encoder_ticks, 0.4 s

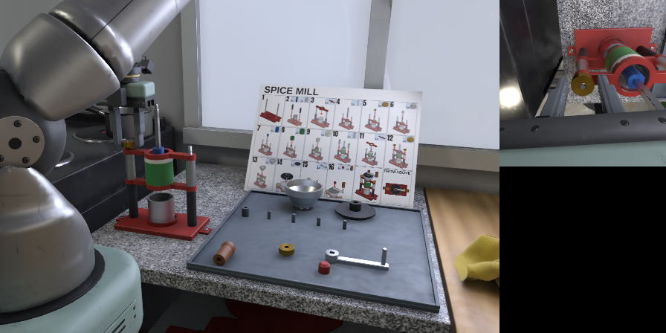R joints 33 50 72 111 -54 63 -121, 491 147 187, 0 1 -100, 6 -100 -1, 38. Torso joints 564. Camera -289 -352 414, 91 27 -30, 29 -96 1
2426,2613,2869,3307,1433,2766,669,38,564

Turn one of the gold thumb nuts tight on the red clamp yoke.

2425,2613,2867,3306,1434,2766,672,0,564
